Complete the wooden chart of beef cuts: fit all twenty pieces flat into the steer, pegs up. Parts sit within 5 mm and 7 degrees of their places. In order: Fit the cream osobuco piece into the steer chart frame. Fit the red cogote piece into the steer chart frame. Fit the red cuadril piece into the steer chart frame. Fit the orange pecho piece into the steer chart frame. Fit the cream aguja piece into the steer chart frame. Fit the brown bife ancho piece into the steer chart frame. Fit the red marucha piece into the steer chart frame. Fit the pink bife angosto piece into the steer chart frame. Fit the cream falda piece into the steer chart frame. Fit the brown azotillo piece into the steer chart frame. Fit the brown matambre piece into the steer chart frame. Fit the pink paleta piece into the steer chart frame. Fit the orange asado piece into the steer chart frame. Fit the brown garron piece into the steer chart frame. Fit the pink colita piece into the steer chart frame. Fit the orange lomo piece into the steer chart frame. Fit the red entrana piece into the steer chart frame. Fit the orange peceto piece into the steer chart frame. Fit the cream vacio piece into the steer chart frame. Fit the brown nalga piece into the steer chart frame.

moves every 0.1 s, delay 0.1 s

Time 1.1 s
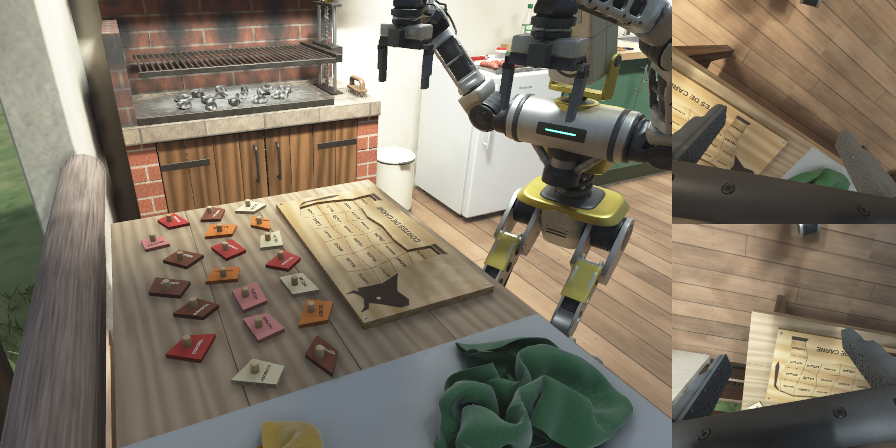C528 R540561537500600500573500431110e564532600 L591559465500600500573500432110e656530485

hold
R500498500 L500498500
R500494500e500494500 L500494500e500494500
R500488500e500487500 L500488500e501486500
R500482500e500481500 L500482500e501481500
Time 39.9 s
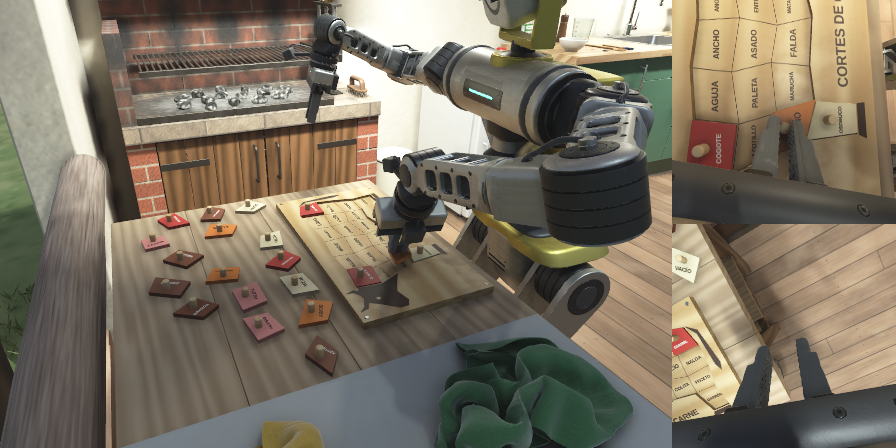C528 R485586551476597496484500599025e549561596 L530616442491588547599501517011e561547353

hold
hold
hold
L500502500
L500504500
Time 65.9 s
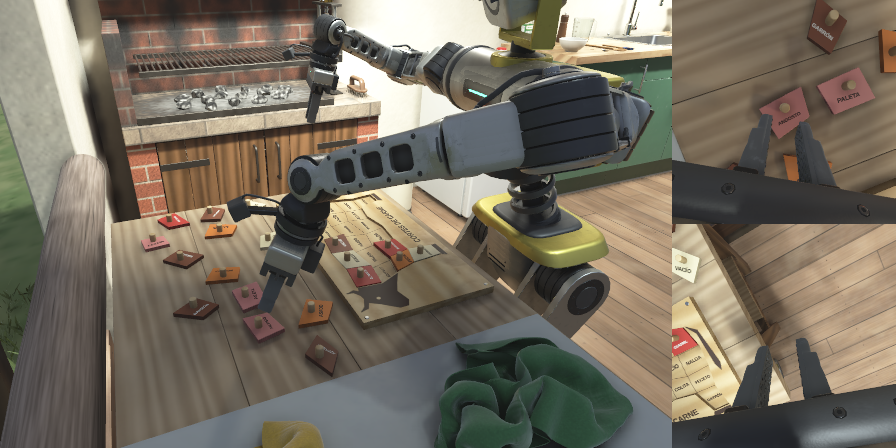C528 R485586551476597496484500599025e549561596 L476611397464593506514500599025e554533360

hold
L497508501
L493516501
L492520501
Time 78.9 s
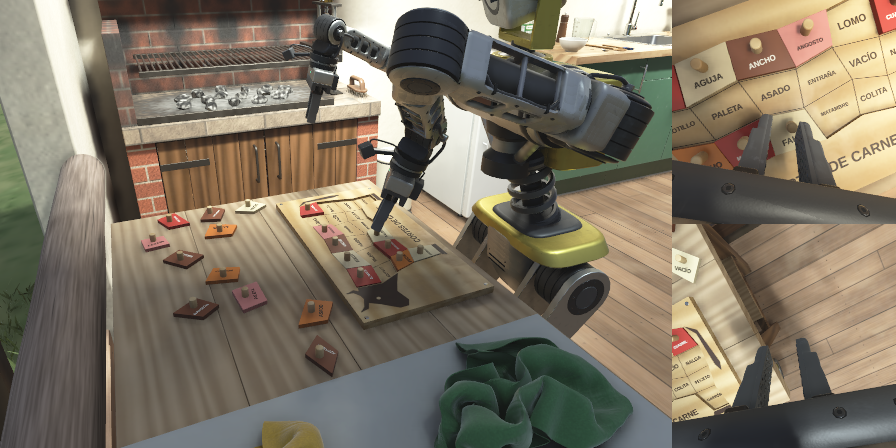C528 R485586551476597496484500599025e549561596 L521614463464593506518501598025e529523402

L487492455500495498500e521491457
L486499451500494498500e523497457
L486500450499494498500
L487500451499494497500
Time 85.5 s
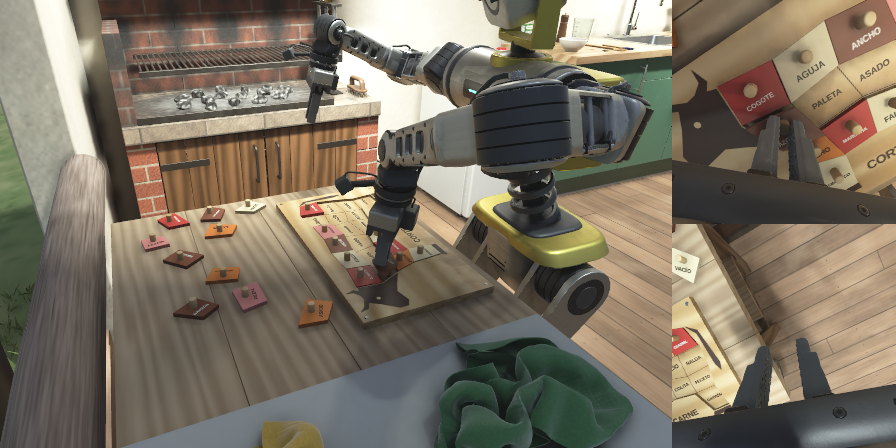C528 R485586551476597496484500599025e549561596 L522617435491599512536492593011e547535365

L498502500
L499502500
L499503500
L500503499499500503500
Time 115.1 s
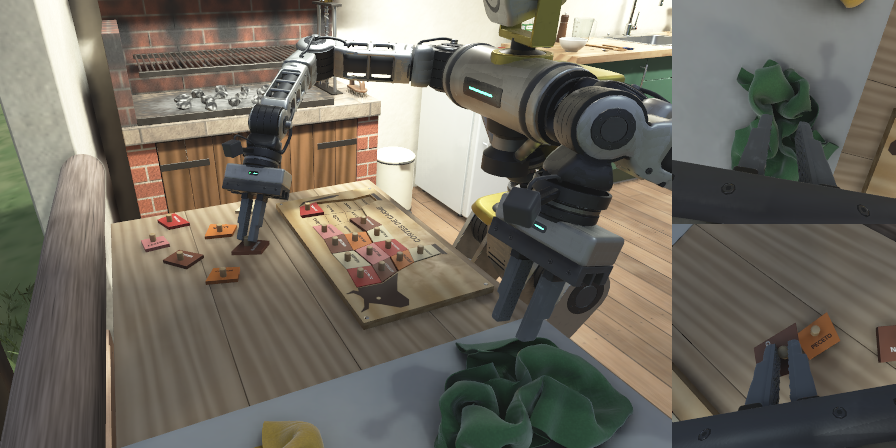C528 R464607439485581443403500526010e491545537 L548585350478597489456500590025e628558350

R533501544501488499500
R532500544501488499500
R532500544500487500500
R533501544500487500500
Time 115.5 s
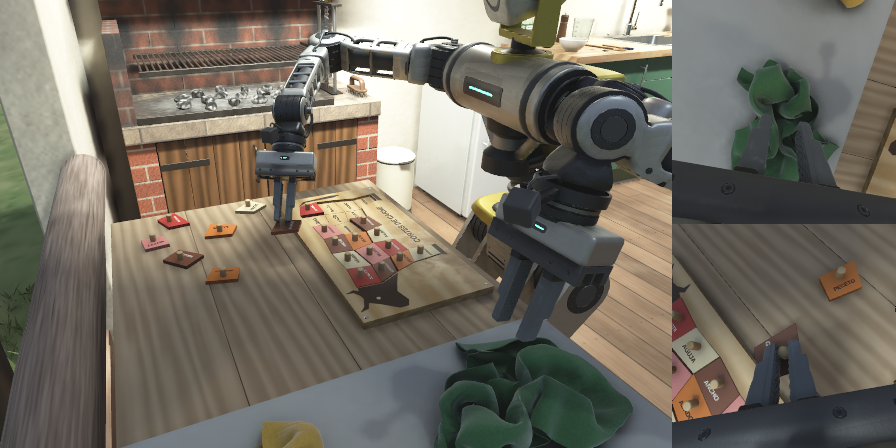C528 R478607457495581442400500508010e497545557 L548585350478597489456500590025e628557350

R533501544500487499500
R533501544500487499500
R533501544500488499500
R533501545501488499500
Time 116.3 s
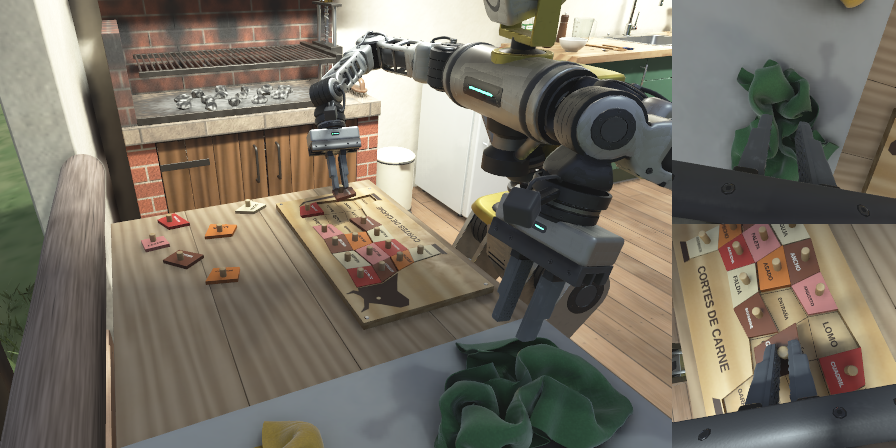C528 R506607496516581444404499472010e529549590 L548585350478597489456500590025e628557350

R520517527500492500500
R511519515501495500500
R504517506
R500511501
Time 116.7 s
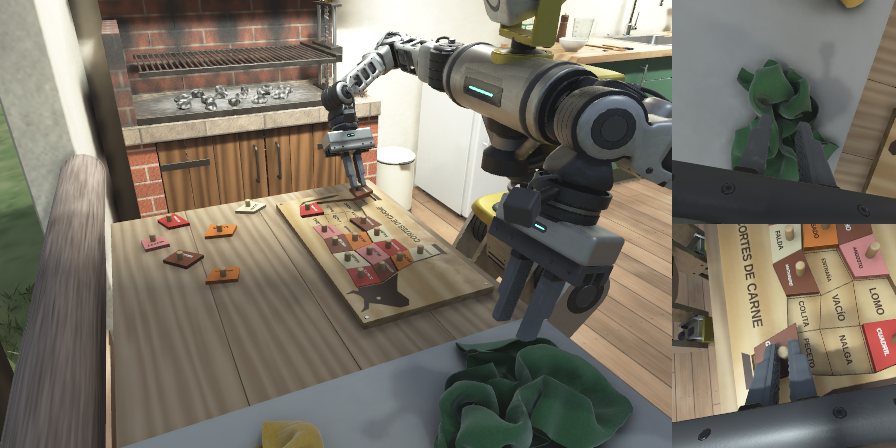C528 R515613507522581446408499461010e541550595 L549585350478597489456500590025e628557350

hold
hold
hold
R500501500
R500502500
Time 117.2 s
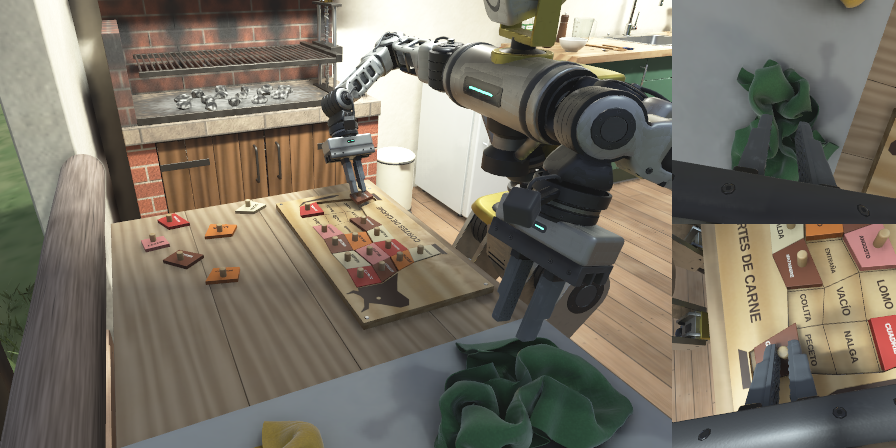C528 R515616508523582447408500460010e540550594 L548585350478597489456500590025e628557350

R500504500
R500505500
R500505500
R501505501
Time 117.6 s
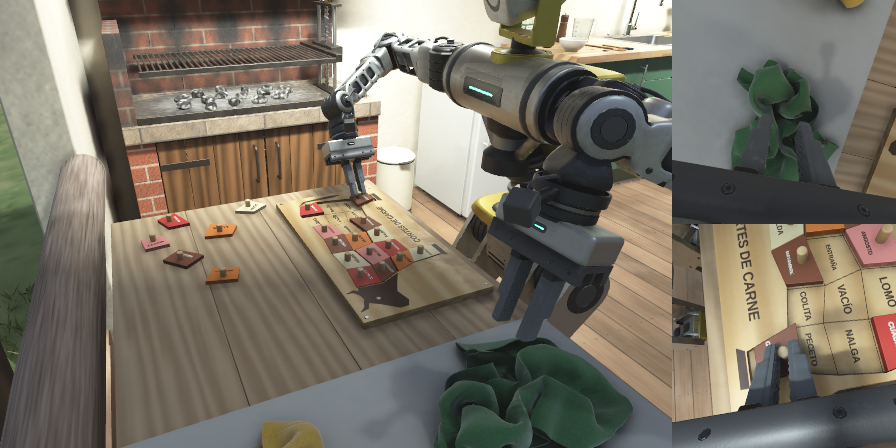C528 R515618508523582447408500460010e540550594 L548585350478597489456500590025e628557350

R502504502
R503502502
R503500502
R503500503
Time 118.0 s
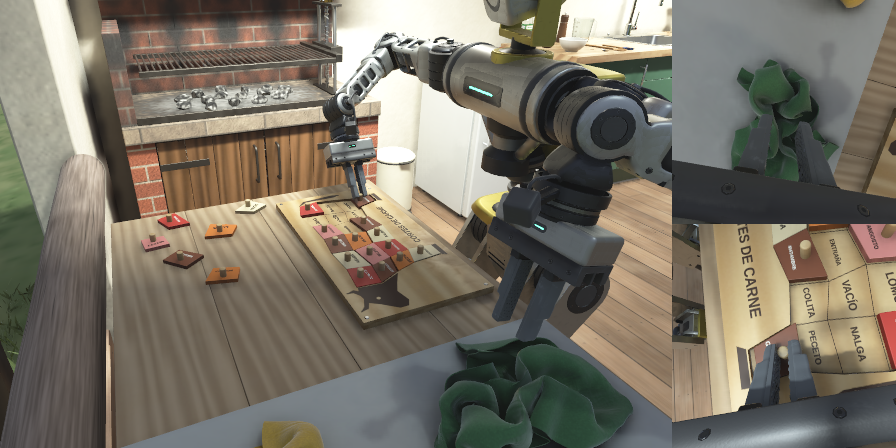C528 R516619508523582447408500460010e540550594 L548585350478597489456500590025e628557350

R503500503
R503501502
R502501501
hold
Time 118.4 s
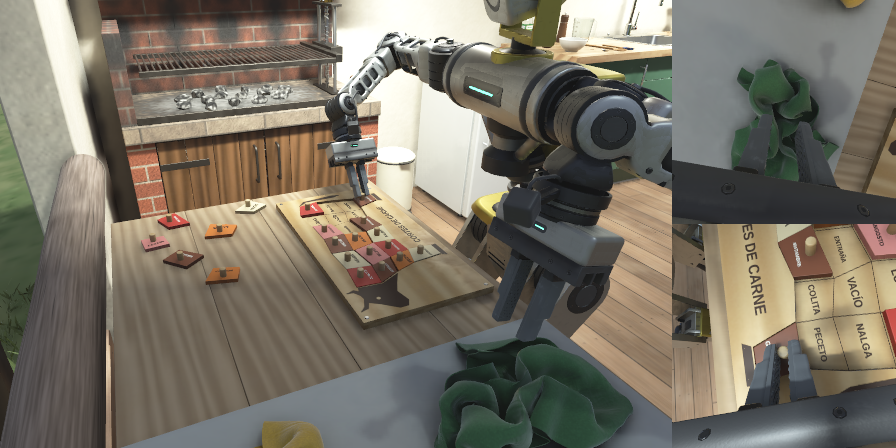C528 R517619509523582447408500461010e542550595 L549585350478597489456500590025e628557350

hold
R500501501499500499515
hold
R500500500500500500500
hold
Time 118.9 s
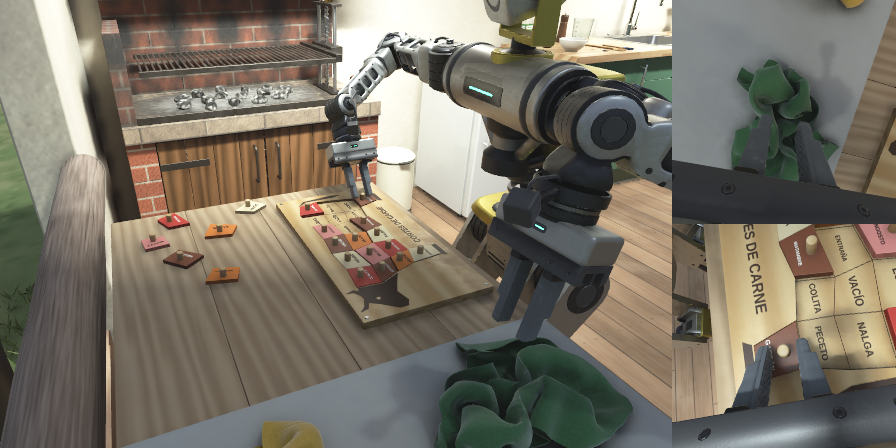C528 R517620510523581446408500460025e542550595 L548585350478597489456500590025e628557350

R499498499
R497490499500501500500
R492482497500503500500
R479480492500508500500
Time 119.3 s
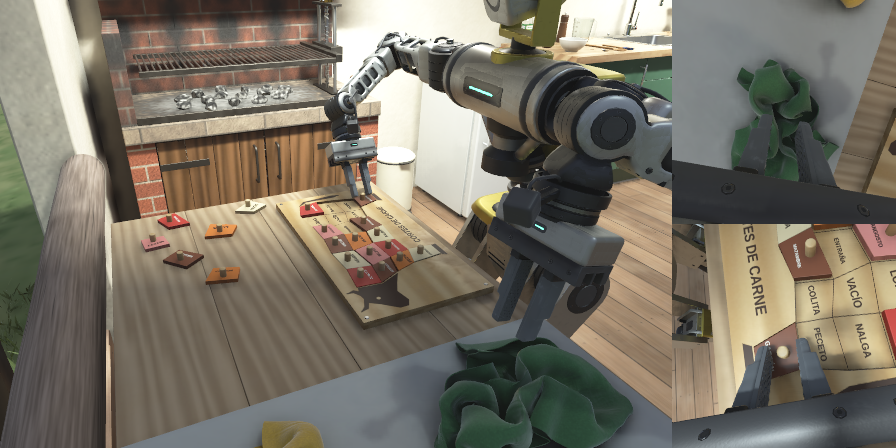C528 R517618509523581446408500461025e543550595 L548585350478597489456500590025e628557350

R466482487500513500500
R458489483500516500500
R454496482500518500500
R453500481500518500500e470497486 Le500500499
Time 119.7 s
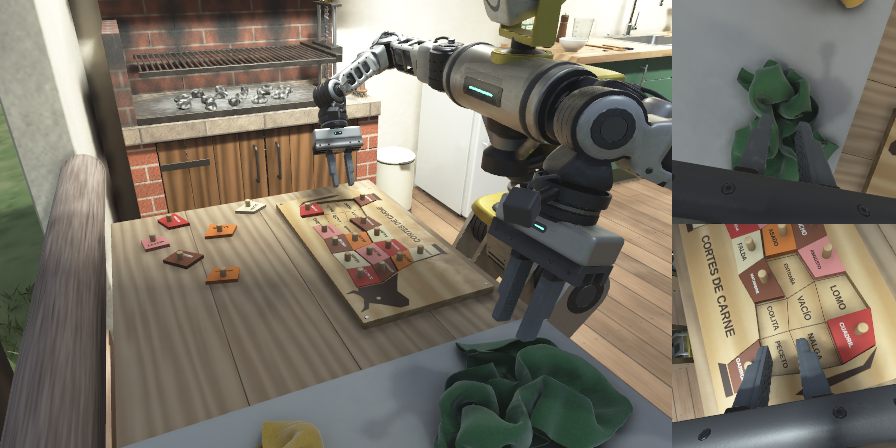C528 R504610504513581443403500477025e537550593 L549585350478597489456500590025e628557350

R453500481500518501500
R452499482500519501500
R453501482500519500500
R453501482500518500500
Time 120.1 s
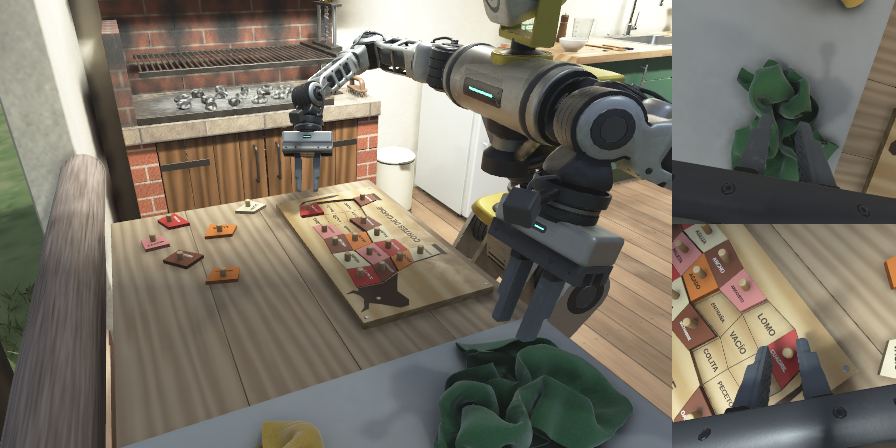C528 R483610496497581442400500505025e523549586 L549585350478597489456500590025e628557350

R453500481500518501500
R453499481500518501500
R453500482500518500500e474495473
R453500482500518500500e474495470
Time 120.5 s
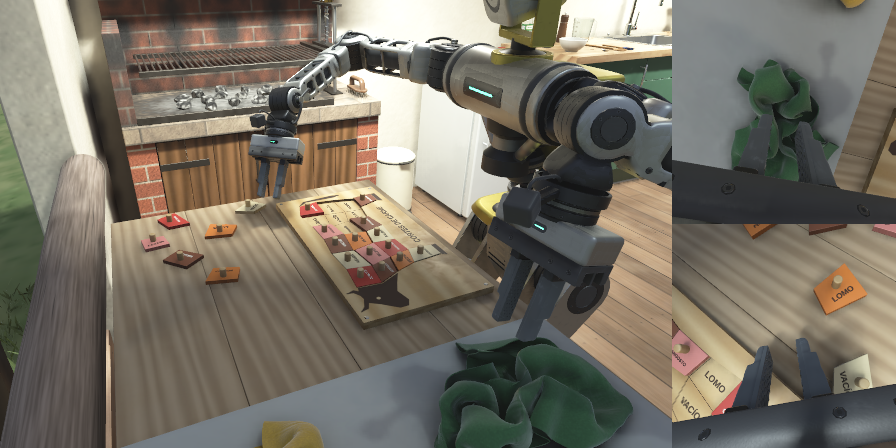C528 R462610488482581445405500532025e511548576 L549585350478597489456500590025e628557350

R453500482500518501500e476497469
R453501482500519501500e477498466
R453500482500519500500e478499463
R453499482500518500500e480500461
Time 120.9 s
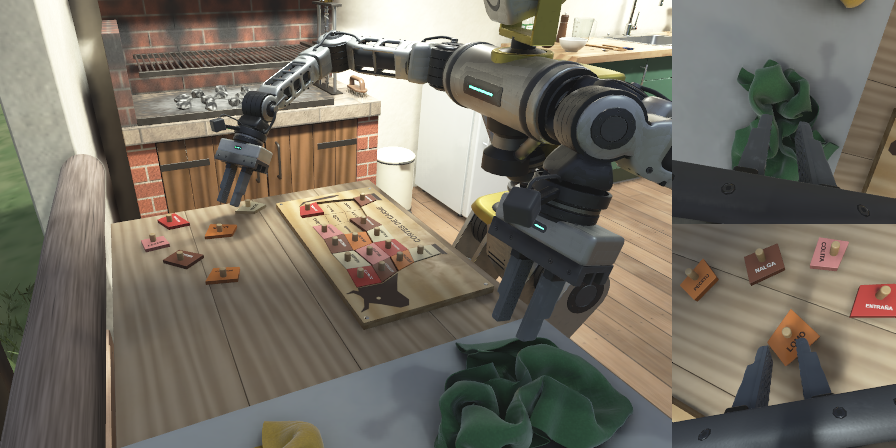C528 R442610480468581452417500556025e500546562 L549585350478597489456500590025e628557350

R454500483501517501500e482499458
R459501485501516501500
R466501487500514500500
R475503491500510500500
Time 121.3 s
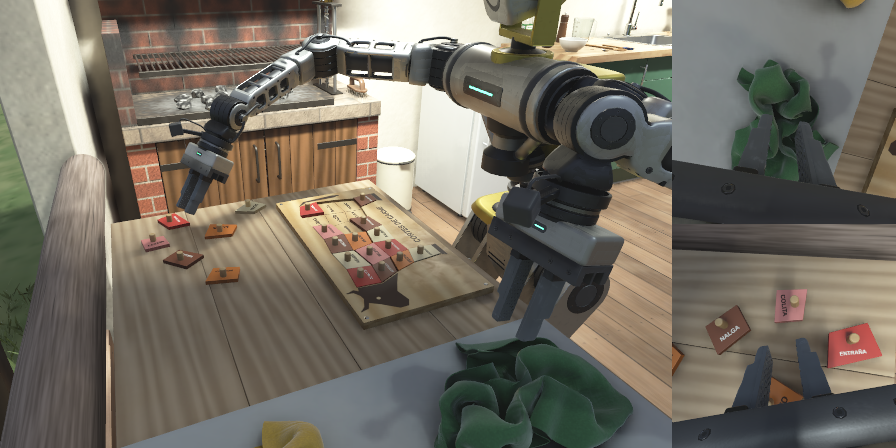C528 R422610472456581462434500575025e492546545 L548585350478597489456500590025e628557350

R483503494500507500500
R491502497
hold
hold
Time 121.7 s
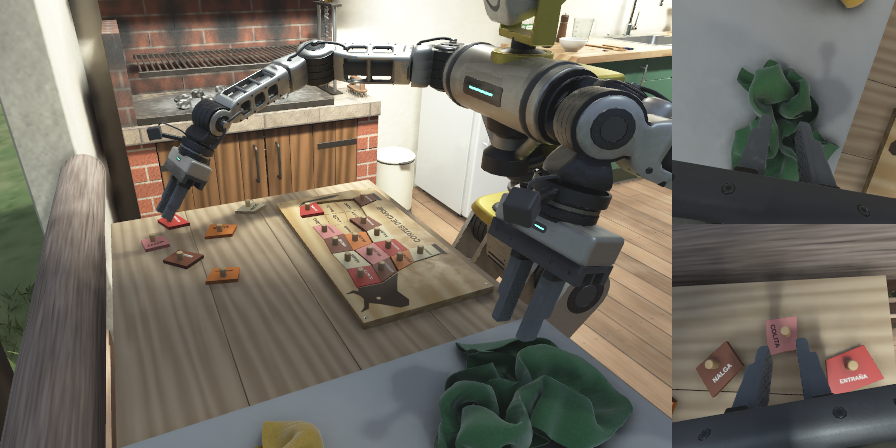C528 R414611469453582467443501582025e490548535 L548585350478597489456500590025e628557350

hold
R495508498
R491516495
R490520492
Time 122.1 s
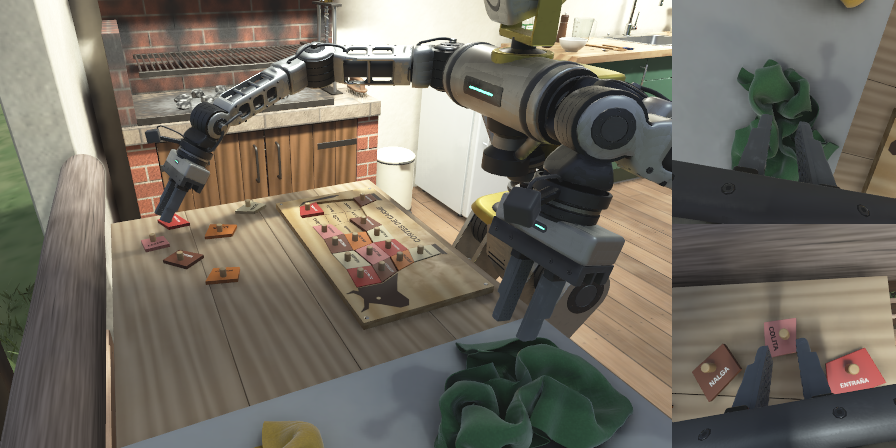C528 R413613468453582467443501582025e490549534 L549585350478597489456500590025e628557350

R490519492501500501500
R491515494
R493510496
R496505498
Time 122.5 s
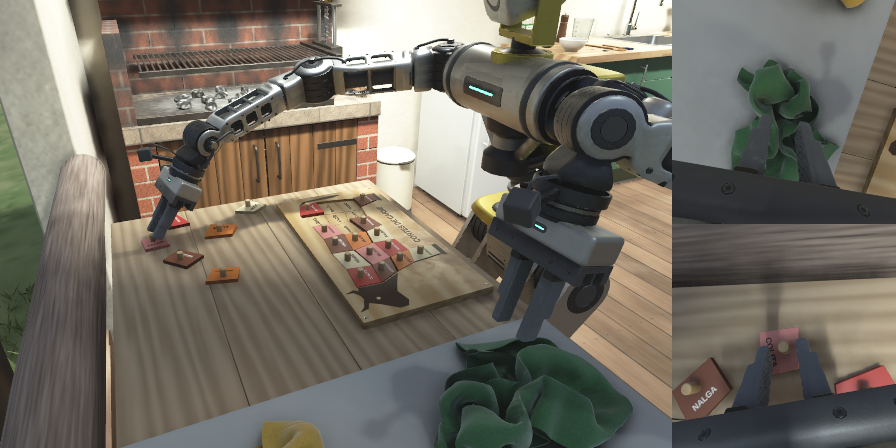C528 R408621465452582467443499582025e490556526 L548585350478597489456500590025e628557350

R499502499
hold
R500500500500500500482
R500500500
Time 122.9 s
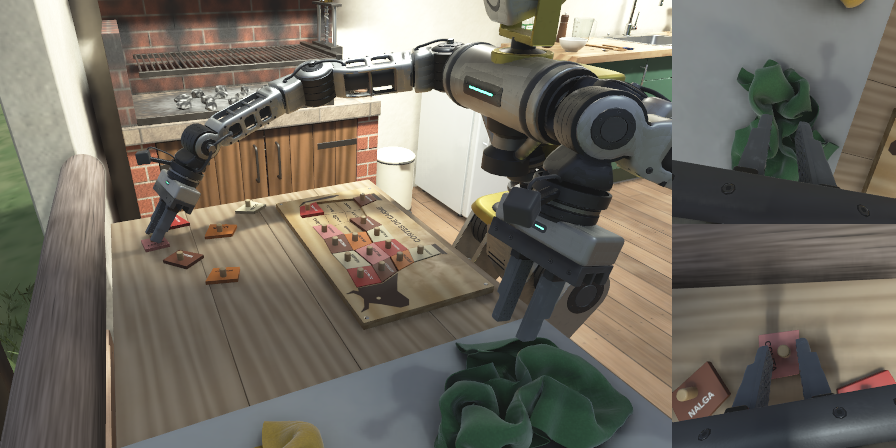C528 R408622465452581467443499582023e490557524 L549585350478597489456500590025e628557350

hold
hold
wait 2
R502490501
R505479502500498500500
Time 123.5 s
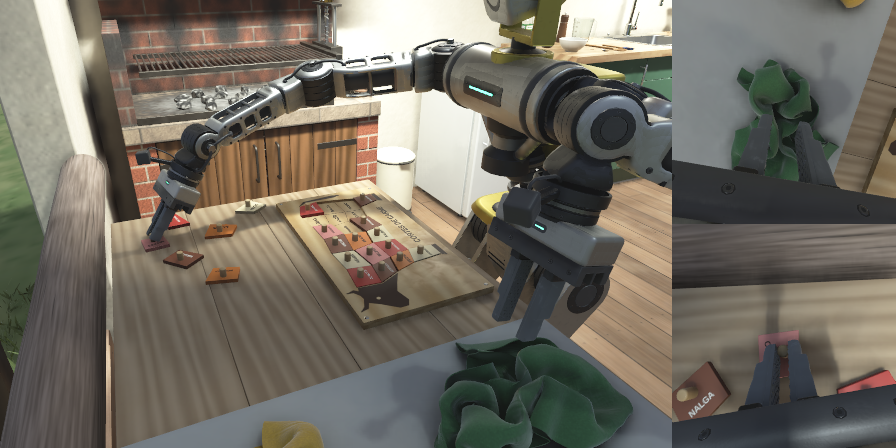C528 R408621465452582467443499582010e490557524 L548585350478597489456500590025e628557350

R515469505500494500500
R528468507500490500500
R539478511500486500500
R547491513500483499500
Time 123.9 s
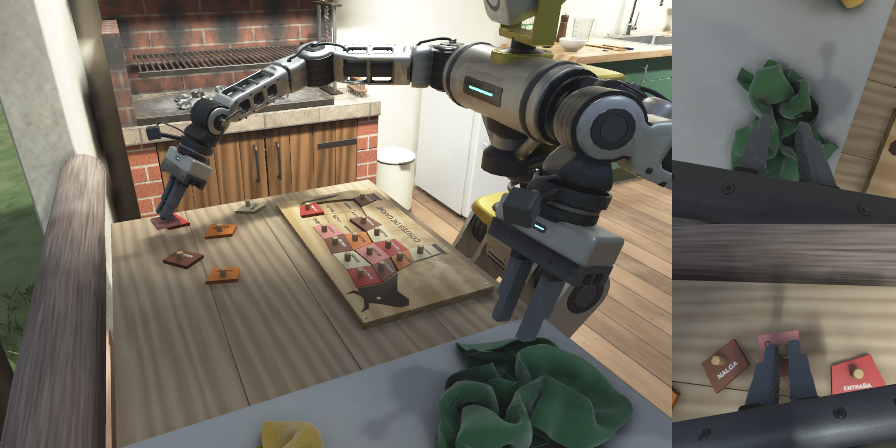C528 R417609467455581462434499576010e490549535 L549585350478597489456500590025e628557350

R551498514500482499500
R551499513500481499500
R551500513500481499500e517497536
R552501513500481499500
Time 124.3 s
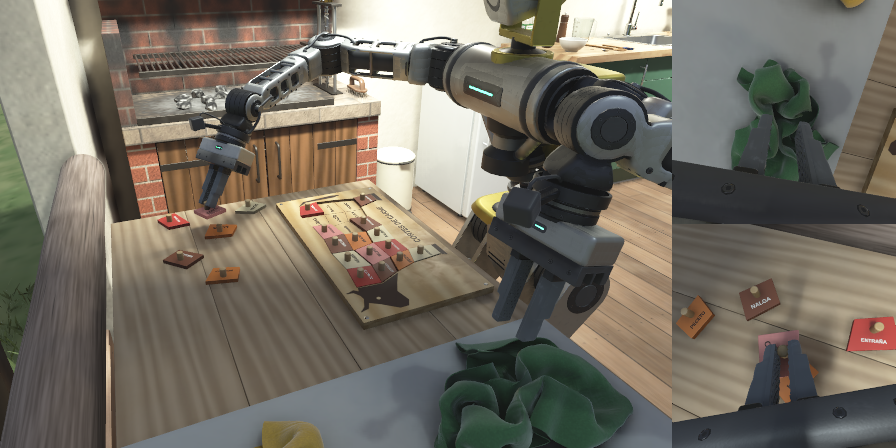C528 R438607473467581452417499555010e496546555 L549585350478597489456500590025e628557350

R552502514500481499500
R551501514500481499500
R551501513500481499500
R551501513500481500500
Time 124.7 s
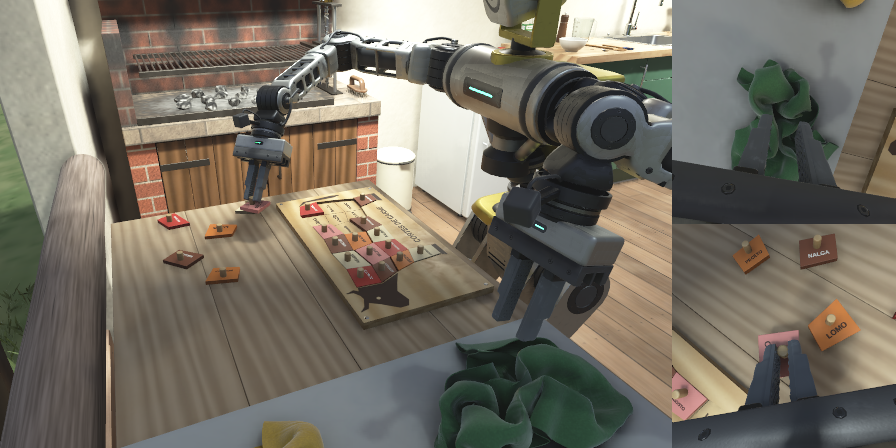C528 R460607479482581445405499530010e505547569 L548585350478597489456500590025e628557350

R552501514500481500500
R552501514500481499500e522501520
R551501513500481499500e520500518
R551501513500481499500e521502517
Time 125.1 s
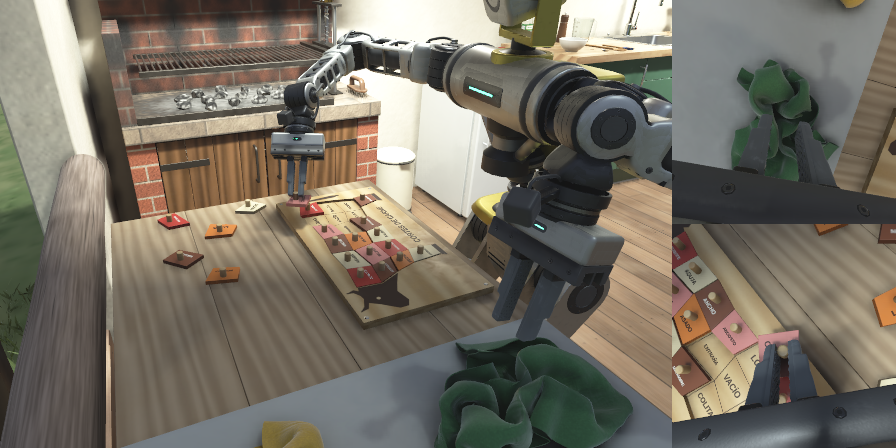C528 R483607485498581442400499503010e514548579 L548585350478597489456500590025e628557350

R551502514500481499500e520504515
R549503513500481500500e519503513
R542509511500484500500
R532516508500488499500
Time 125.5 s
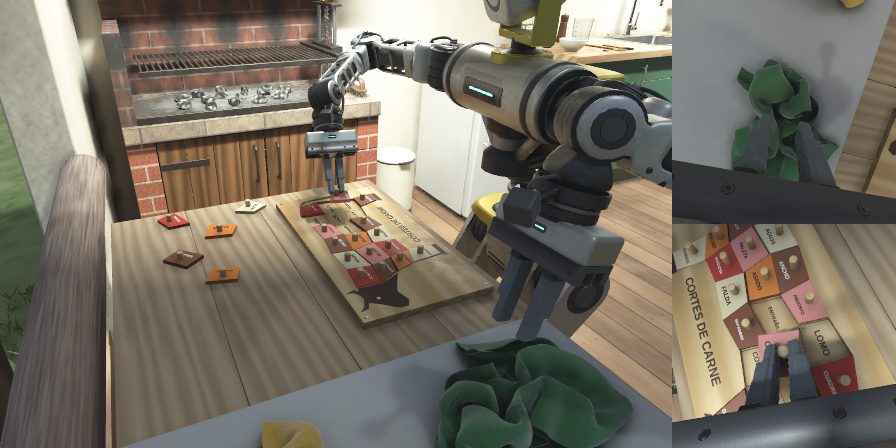C528 R504608490513581443403499475010e523549586 L549585350478597489456500590025e628557350

R517519505
R505517502501498500500
R500510500
R500504500500500500500
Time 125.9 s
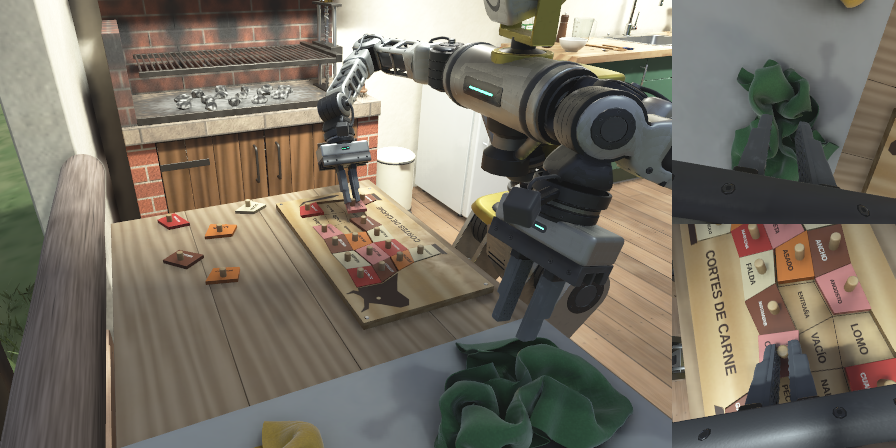C528 R511616492519581445406500467010e525551587 L549585350478597489456500590025e628557350

hold
hold
hold
R499501499
R499503500
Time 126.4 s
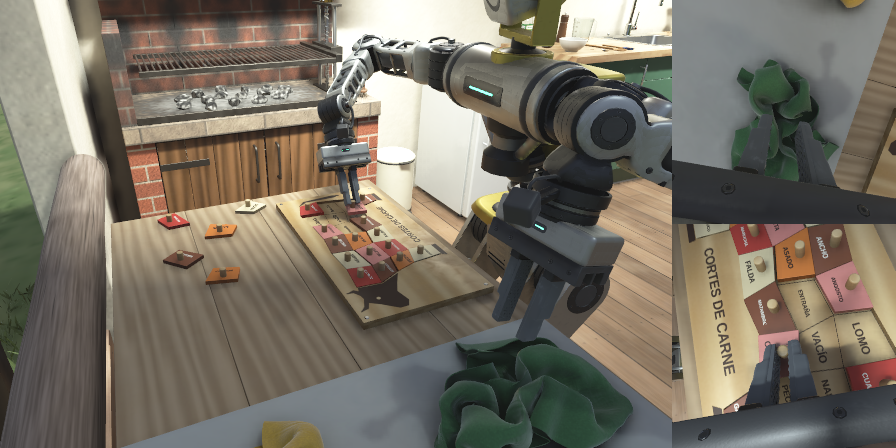C528 R511616492519581445405500467010e525551587 L549585350478597489456500590025e628557350

R500505500
R500505500
R501505500
R502505500
